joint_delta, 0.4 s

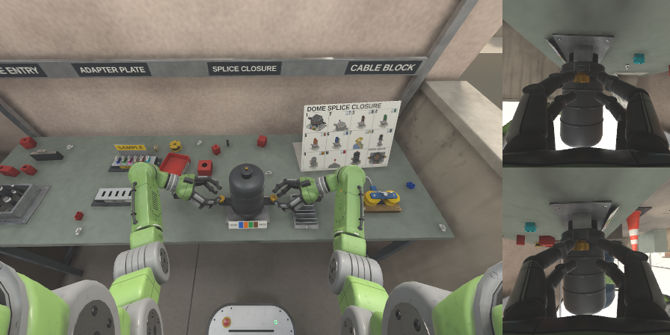R joints 16 0 37 55 107 -133 -138, 500 -104 907, -1 85 -52, -100 -1 0, 31, tips 19 -24 147, 18 23 147, -18 23 147, -18 -24 147. L joints 19 3 39 48 106 -134 -140, 514 134 908, 1 -85 -53, 100 1 -1, 31, tips 19 23 147, 18 -24 147, -18 -24 146, -18 23 147. Torso joints 760. Base. Head 0 52. Camera 110 0 1600, 61 0 -79, 0 -100 0

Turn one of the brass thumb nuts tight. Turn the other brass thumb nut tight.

R498523489484494506494501t500501500i500500500m500500500r500501500 L503479512512507491507499t500500500i500502500m500500501r500500500 B500500500
